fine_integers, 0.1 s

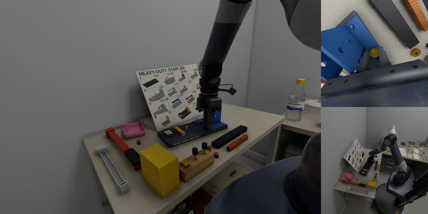R 491 -96 44, 0 0 -100, -97 23 0, 23. Camera 24 268 318, 90 -31 -31, -35 -93 -8
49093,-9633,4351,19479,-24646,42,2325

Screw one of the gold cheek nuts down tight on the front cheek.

49146,-9542,4290,24220,-19998,31,3825
